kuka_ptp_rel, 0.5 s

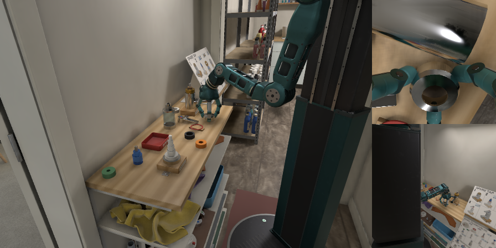R joints 74 5 102 10 -69 165, 203 -374 923, 0 0 -100, -50 86 0, 48, tips 0 -31 152, 28 16 152, -29 17 152. Torso joints 811. Base. Camera 756 523 1381, -39 -82 -43, -90 44 -3

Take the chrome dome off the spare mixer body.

PTP_REL {A1 0.02, A2 -0.08, A3 -0.85, A4 0.07, A5 0.89, A6 -0.19}
GRIP(34.3)
SET_thumb({thumb_x 0.0, thumb_y -21.2, thumb_z 9.7})
SET_index({index_x 25.1, index_y 14.2, index_z 14.2})
SET_middle({middle_x -25.2, middle_y 13.8, middle_z 14.2})
